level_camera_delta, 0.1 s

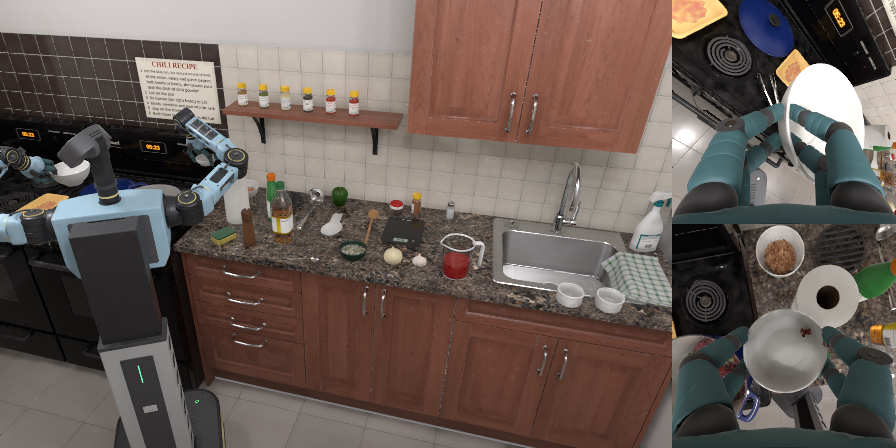R -564 852 1997, 17 92 35, 91 -1 -42, 69, tips 19 -41 130, 19 45 131, -19 44 131, -19 -41 131. L -1130 842 1817, 22 67 71, 79 -55 28, 0, tips 18 8 130, 19 -4 129, -19 -8 129, -19 6 130. Base. Camera 1161, 0 51 86, 100 0 0

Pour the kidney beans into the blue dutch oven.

R500500500500500500485t499531493i500452486m500452486r500546486 L500499500500500499500t501476486i500534472m500534475r500466473 B500500500
